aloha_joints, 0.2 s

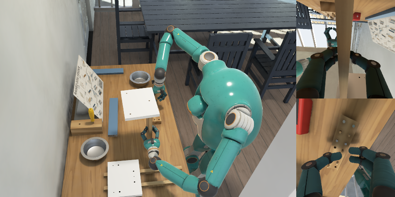R joints 94 82 -106 134 -103 61 49, 316 -270 94, 0 -1 -100, -91 -41 0, 15, tips 0 -17 129, 12 15 131, -12 15 130. L joints 42 50 -57 95 -17 41 -23, 409 11 144, 2 -100 1, 100 2 -1, 11, tips 0 13 144, 12 -15 146, -12 -15 146. Torso joints 474. Base. Camera 568 958 1283, -11 -72 -68, -99 12 4
[0.742, 0.867, -0.987, 1.653, -0.293, 0.724, -0.395, 0.09, 0.000, 0.013, 0.144, 0.012, -0.015, 0.146, -0.012, -0.015, 0.146, 1.637, 1.437, -1.850, 2.343, -1.790, 1.058, 0.847, 0.12, 0.000, -0.017, 0.129, 0.012, 0.015, 0.131, -0.012, 0.015, 0.130, 0.474, 0.000, 0.000, 0.000]

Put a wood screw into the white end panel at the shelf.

[0.743, 0.864, -0.990, 1.653, -0.296, 0.724, -0.397, 0.00, 0.000, -0.019, 0.124, 0.012, 0.018, 0.128, -0.012, 0.014, 0.130, 1.633, 1.437, -1.851, 2.342, -1.794, 1.055, 0.847, 0.10, 0.000, -0.015, 0.129, 0.012, 0.014, 0.130, -0.012, 0.015, 0.130, 0.474, 0.000, 0.000, 0.000]
